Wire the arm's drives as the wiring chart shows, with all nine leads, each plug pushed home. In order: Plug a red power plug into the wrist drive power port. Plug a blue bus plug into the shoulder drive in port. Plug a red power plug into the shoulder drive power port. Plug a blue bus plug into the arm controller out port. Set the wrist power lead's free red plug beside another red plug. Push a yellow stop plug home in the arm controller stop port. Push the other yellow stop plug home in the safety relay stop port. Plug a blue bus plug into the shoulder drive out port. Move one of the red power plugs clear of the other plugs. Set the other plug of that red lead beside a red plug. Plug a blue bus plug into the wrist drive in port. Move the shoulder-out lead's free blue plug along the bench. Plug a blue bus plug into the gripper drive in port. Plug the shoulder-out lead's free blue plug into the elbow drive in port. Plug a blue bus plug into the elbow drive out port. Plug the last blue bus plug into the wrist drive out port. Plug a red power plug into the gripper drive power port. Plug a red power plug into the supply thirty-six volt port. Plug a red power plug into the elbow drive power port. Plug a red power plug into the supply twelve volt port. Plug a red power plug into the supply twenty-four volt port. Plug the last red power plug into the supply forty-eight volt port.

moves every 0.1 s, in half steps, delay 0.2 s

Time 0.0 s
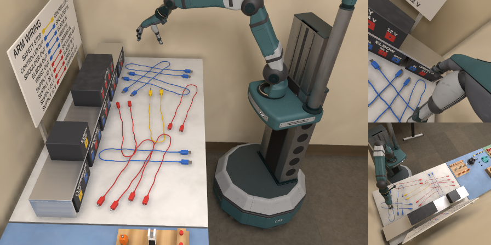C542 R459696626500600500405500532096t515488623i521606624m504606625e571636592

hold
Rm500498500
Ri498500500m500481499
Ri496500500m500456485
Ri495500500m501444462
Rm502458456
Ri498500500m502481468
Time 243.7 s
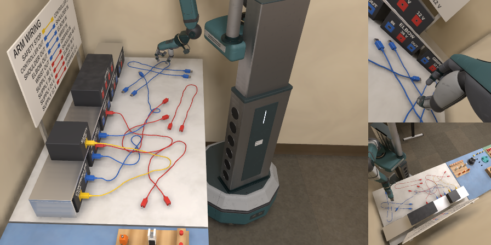C542 R475724628480597513404478517017t515525624i515569625m506544574e504591623

B500500439
B500500447
R500500500 B500500456
B500500465
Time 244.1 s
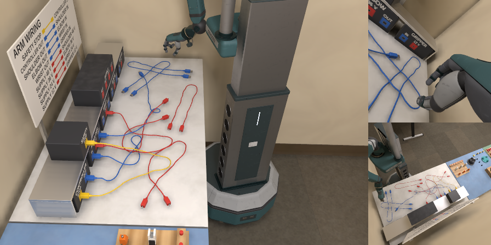C542 R485724648483597517409478536017t515525624i515569625m506544574e512591638

B500500475
R499500498 B500500485
B499500495
B495500500
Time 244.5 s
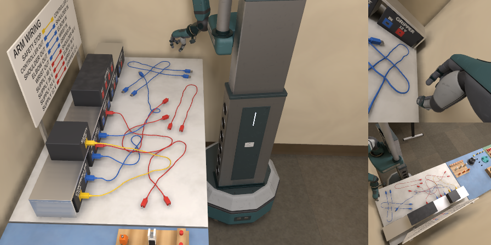C542 R492724659484597518414477545017t515525624i515569625m506544574e518591645

B487500501
B478500501
R501498497500500500500 B469500501
R501498497 B462500501
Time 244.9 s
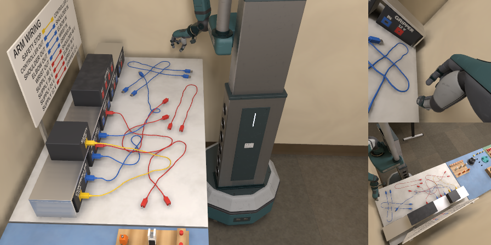C542 R493724657485597518414478546017t515525624i515569625m506544574e518591644

B454500500
B448500500
B442500500
B438500501
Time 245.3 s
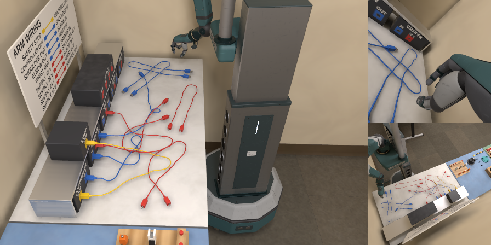C542 R494724641485597518414478546017t515525624i515569625m506544574e520591628

B433500501
B431500501
B428500501
B427500501
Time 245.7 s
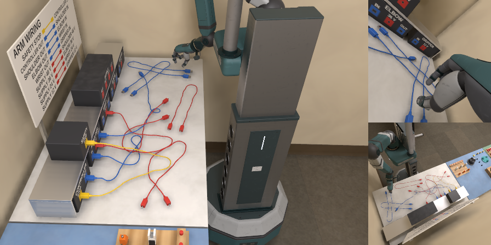C542 R496724615485597518414478546017t515525624i515569625m506544574e522591602

B428500501
B429500501
B432500501
B435500500
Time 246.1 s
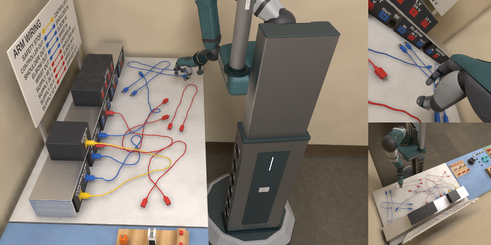C542 R499724584485597518414478546017t515525624i515569625m506544574e525591571

B439500500
B444500501
B450500501
B457500500
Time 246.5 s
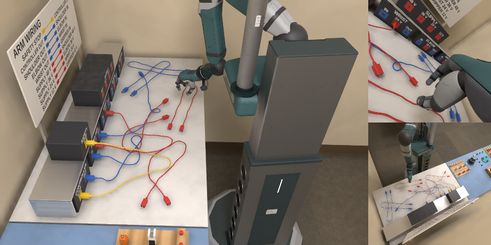C542 R502724556484597518414478546017t515525624i515569625m506544574e527591543

B465500500
B473500500
B481500500
B489500500
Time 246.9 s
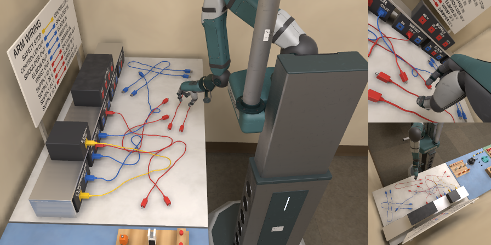C542 R503724537484597518414478545017t515525624i515569625m506544574e529591524

hold
hold
hold
hold
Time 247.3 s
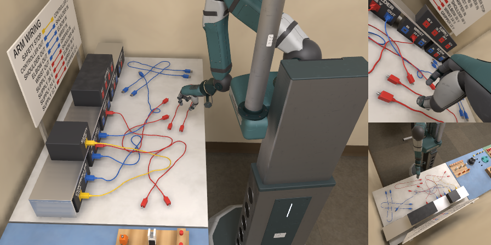C542 R504724532484597518414478545017t515525624i515569625m506544574e529591519

hold
R478488521499502498500
R453474545498502497500
R436464560497502495500
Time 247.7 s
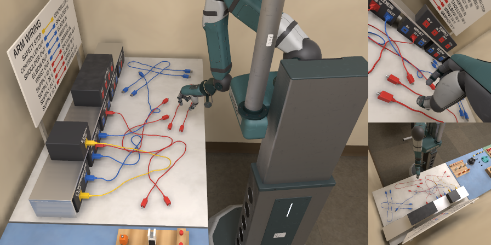C542 R504724532484597518414478545017t515525624i515569625m506544574e529591519

R429460567496504493500
R423456570496504493500
R423456570496502493500
R423456570497502495500
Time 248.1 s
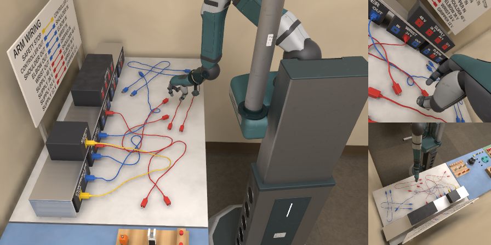C542 R491718543488598516414482548017t515524624i515569625m506544574e534584517

R424458572497502495500
R424456572497502495500
R426458571496502493500
R425458569496502493500
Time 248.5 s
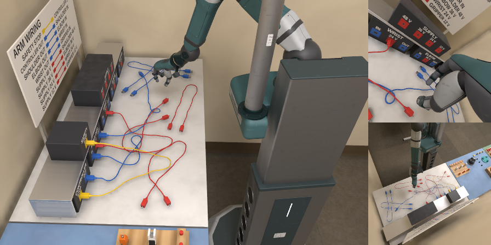C542 R475709558493599514414487550017t515524624i515569625m506544574e536581517

R423458570497502495500
R423458570497502495500
R425458569497502495500
R429460567497502495500
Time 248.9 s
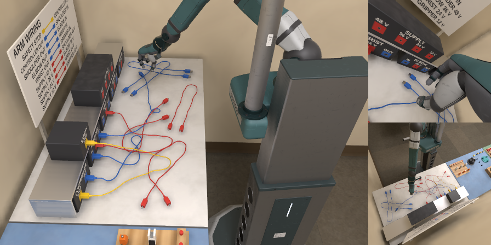C542 R458700573498599510414493551017t515525624i515569625m506544574e535585520

R434462564498502497500
R443468553499500498500
R457476540499500498500
R476486522
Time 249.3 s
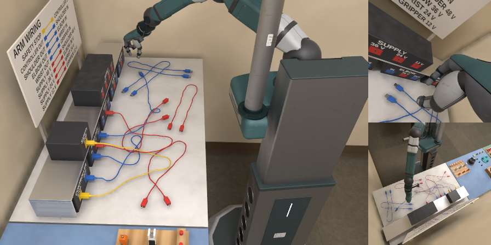C542 R443691586503600507415499552017t515524624i515569625m506544574e530597524

hold
hold
R501498502
hold
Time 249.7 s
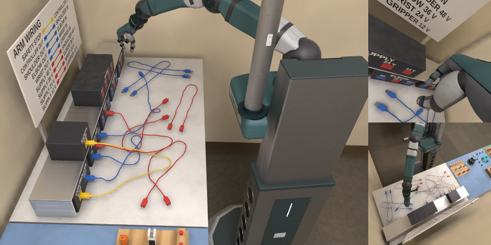C542 R437688592504600506415500552017t515524624i515569625m506544574e528605527

hold
hold
R500504500e500506500
R500516500e500516500
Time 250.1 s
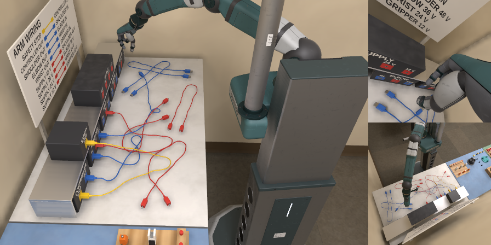C542 R437688592504600507415500552017t515524624i515569625m506544574e528605527

R500530500e500528500
R500540500e500538500
R500548500e500544500
R502548499e500544500
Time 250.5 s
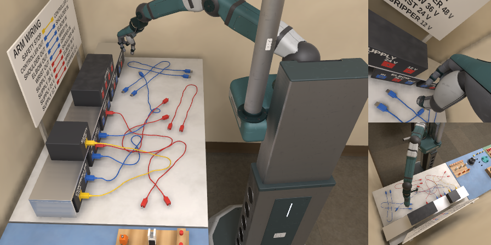C542 R437693592504600507415500552017t515524624i515569625m506544574e528608527

R502546499e500544500
R500546500e500546500
R500542500e500544500
R500540500e500542500
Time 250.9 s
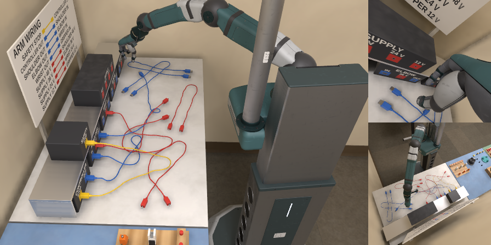C542 R437703592504600507415500552017t515524624i515569625m506544574e528617527

R500540500e500542500
R500542500e500542500
R502540499e500540500
R502542499e500542500
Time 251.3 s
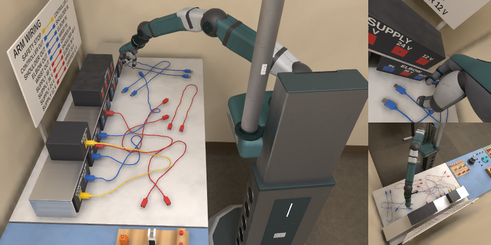C542 R437712592504600507415500552017t515524624i515569625m506544574e527627527

R500544500e500546500
R501546502e500546500
R501542502e500544500
R500542500e500544500
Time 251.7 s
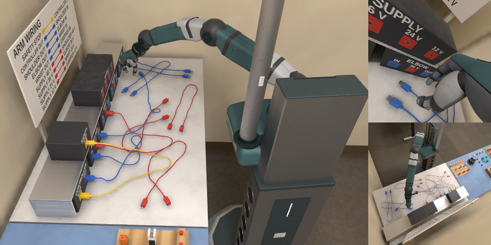C542 R437722592504600507415500552017t515524624i515569625m506544574e527636527

R500540500e500542500
R500538500e500538500
R500526500e502530499
R502512499e502518499
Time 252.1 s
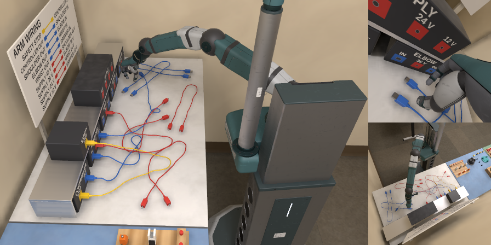C542 R437731592504600507415500552017t515524624i515569625m506544574e527645527

hold
hold
hold
hold
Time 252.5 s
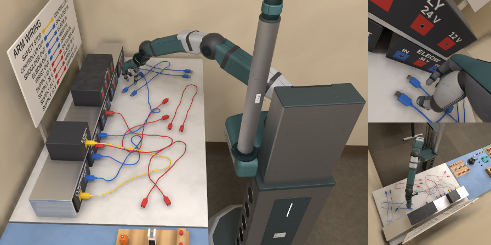C542 R437733592504600507415500552017t515524624i515569625m506544574e528650526

R500504500
R507522496502498499500
R514544489503496498500
R514556489503494498500
R511554491
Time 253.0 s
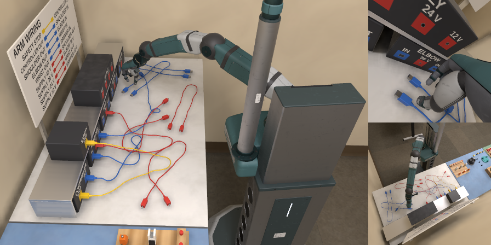C542 R438735592504600507414500552017t515524624i515569625m506544574e528650527

R506546494
R502534499
R500518500
hold
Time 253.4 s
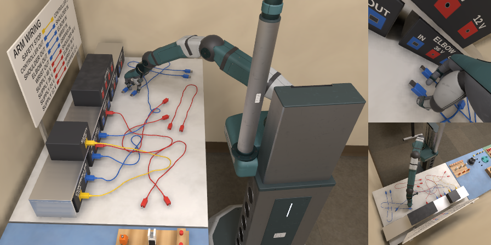C542 R440746590505600509413500549017t515524624i515569625m506544574e527652527

hold
hold
Rt500505500i499495500
Ri500495500
Rt500505500i500495500
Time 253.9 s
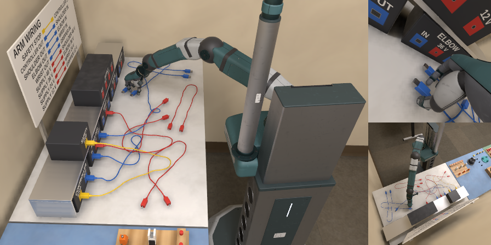C542 R440748590505600509413500549017t515525624i515569625m506544574e527654527

Rt500504500i501494500
Rt500504500
Ri501494500
Rt500504500i500494500
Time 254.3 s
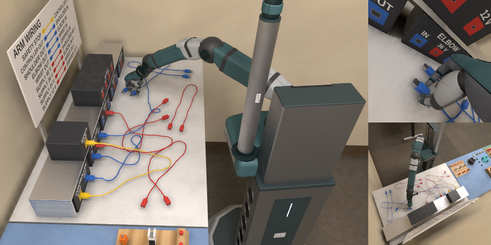C542 R440748590505600509413500549009t515530624i515564626m506543574e527654527

Rt500499500i500493500
Rt500503499i500495498m500500499
Ri501496498m500500497
Rt501508498i501495498
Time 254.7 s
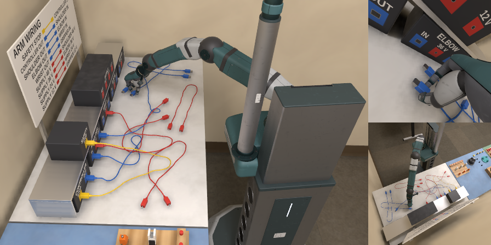C542 R440748590504600509413499549005t515532625i515560627m506543574e527654527

Rm500500497
R501502502498502501500m500500497
R501504502490516506500t500506499
R502504503480532513500
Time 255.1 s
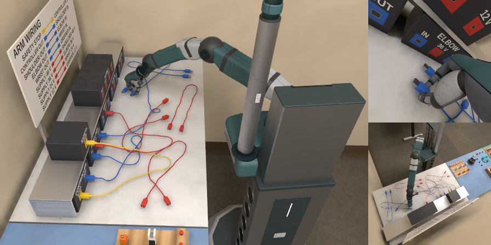C542 R440748590505600509413500549004t515532624i516559626m506544571e527654527

R505506504475540517500
R506506506478544521500
R508506505477544524500
R507506503478542525500
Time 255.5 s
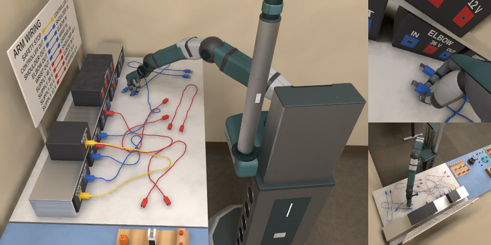C542 R440748590497600497424500565004t514532624i516559626m507544569e527654528

R508506502482542528500t503506499m500500499
R507508500482540532500
R507510500483540534500
R509510499484538535500
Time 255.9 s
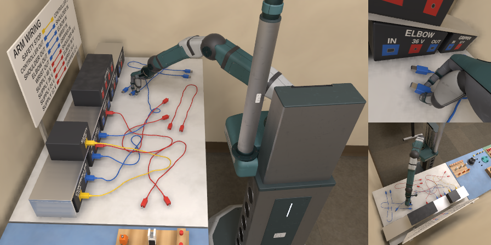C542 R440748590476596486448500585004t513533624i516560626m507544569e529651528

R509512499486534539500
R508512498490532541500
R508514498492530545500
R506514499494526548500
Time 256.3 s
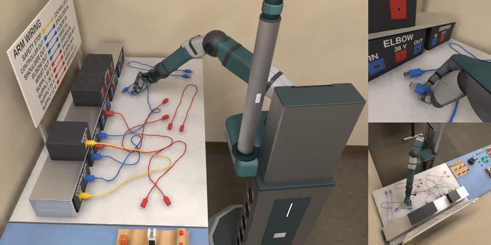C542 R441748590449585486473500596004t515533624i516560626m507544568e530648528

R506514499495522550500
R505514497496518547500
R503510498497510530500
hold
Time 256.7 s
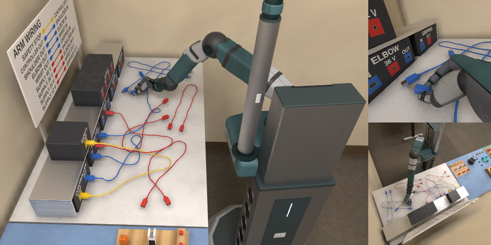C542 R441749590421561494492499600004t516533625i516560626m507544568e530651529

hold
Rt499509497i501491497
R500500500t501519494i503481493
R500482500t502529487i505471486m500500499
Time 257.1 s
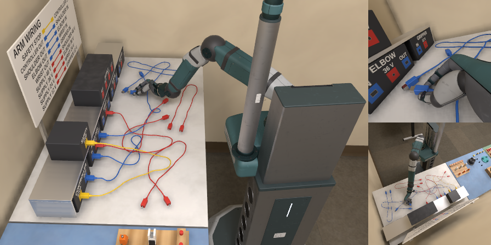C542 R442749590414550498497500600004t517533625i516560626m507544568e529654530

R500460500t503534484i506466482m500500497
R500446500t502529488i505470486
R500448500t503528488m500500497
R500468500m500501497
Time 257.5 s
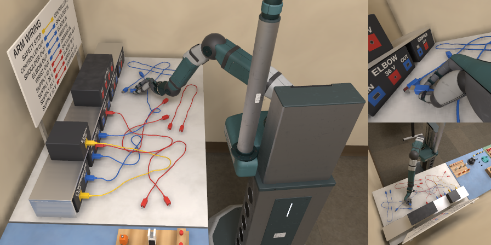C542 R442745590414551498497500600002t516535624i516559626m507544567e530650529

hold
hold
R493482519497504502500
R485462540494506506500
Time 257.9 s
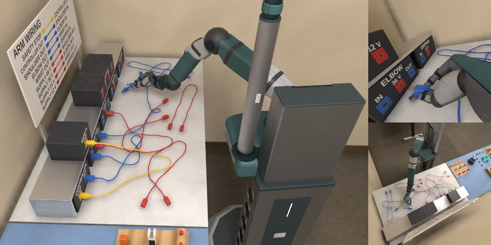C542 R442738590414551498497500600002t515534624i516559626m507545564e531645528

R480450552494508506500t504530486i506469484
R481450554494508506500
R485454549494508506500
R489464540496506505500
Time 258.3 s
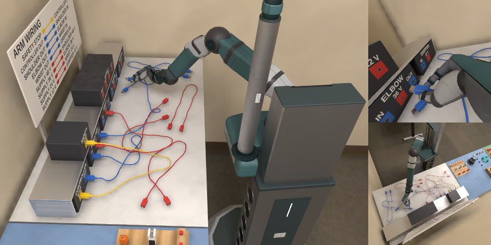C542 R439732596412548499500503600003t515534624i516559626m507545563e532645529

R495478522497504502500
hold
R501498502
hold
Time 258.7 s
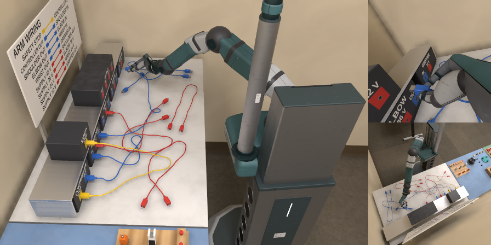C542 R436724604411546501504507600002t516534624i516559626m507545563e533645530

hold
hold
B499500500
B493500501
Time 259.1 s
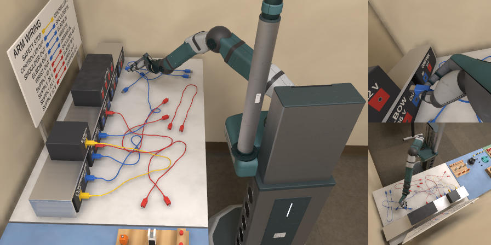C542 R436724605411546501505507600002t516534624i516559626m507545563e533645530

B482500503
B469500505
B458500506
B449500507
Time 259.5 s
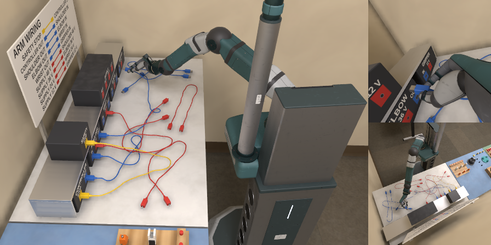C542 R435725601411546501504507600002t516534624i516559626m507545563e533645527

B442499509
B437499510
B434499509
B434500508
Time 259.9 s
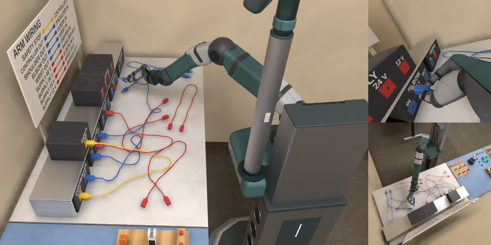C542 R435724577411546499502507600002t516534624i516559626m507545563e534645505

B437499509
B442499509
B449500507
Rt502530487 B458500504
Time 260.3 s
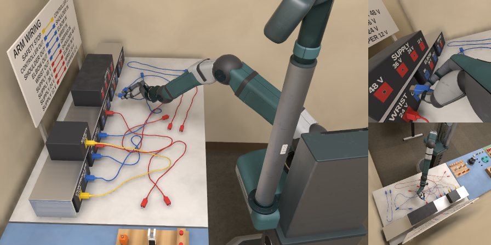C542 R435724545411546496499507600002t516534624i516559626m507545563e536645476

B468500505
B480500504
hold
hold
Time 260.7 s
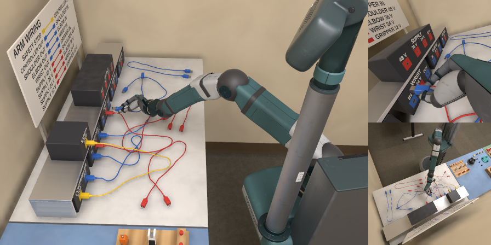C542 R435724523411546495498507600002t515534624i516559626m507545563e538645456

hold
hold
hold
hold
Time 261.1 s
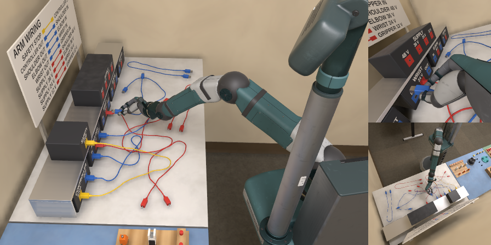C542 R435724521411546494497507600002t515534624i516559626m507545563e538645454

hold
hold
hold
hold
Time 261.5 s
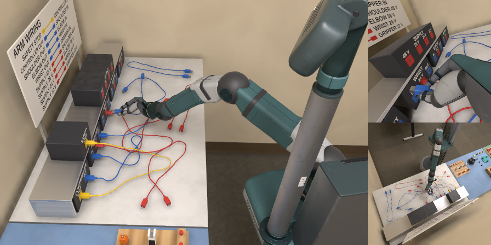C542 R435724521411546494497507600002t515534624i516559626m507545563e538645454

R497522511
R495544521498502501500
R493556526498504501500t504532486i507468484
R493554526498504501500
R494546523t504533484i507467482
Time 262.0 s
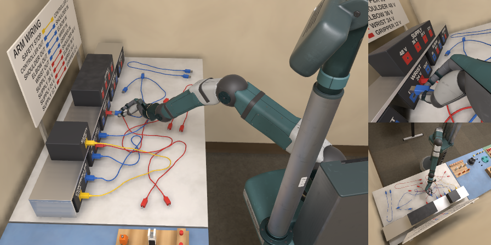C542 R434729523411546495498507600002t515534624i516559626m507545563e537649455

R497536520499502503500
R499520512
hold
R503500501500500500500
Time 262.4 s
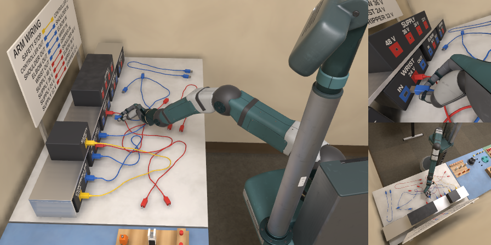C542 R432739528411545496500509600002t515534624i516558626m507545563e535661458

hold
R499502503
R490514503498500501500
R480528501497500504500
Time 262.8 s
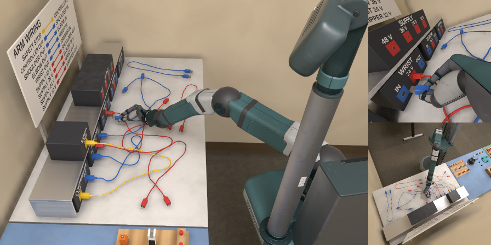C542 R433740528410544496500509600002t515535624i516559626m507545563e535662458

R471530501
R470522502499498503500
R474510502
R479504502
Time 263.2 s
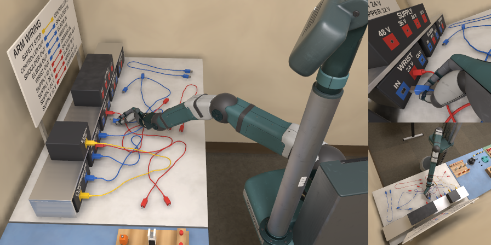C542 R429744529410543495500510600002t515535624i516559626m507545563e533669458

hold
R496500500
R500498500
hold
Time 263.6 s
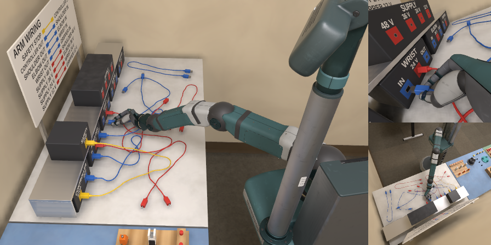C542 R424746529410543494499510599002t515535624i516559626m507545563e533676458

hold
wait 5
R502498499498500496500
R502496499495500491500
R502494499495498489500
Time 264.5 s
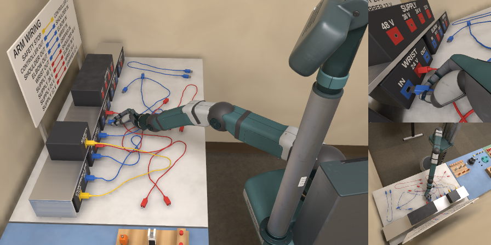C542 R424746529410542494499510599002t515535624i516559626m507545563e533676458

R500494500495498489500
R500496500496498493500
hold
hold
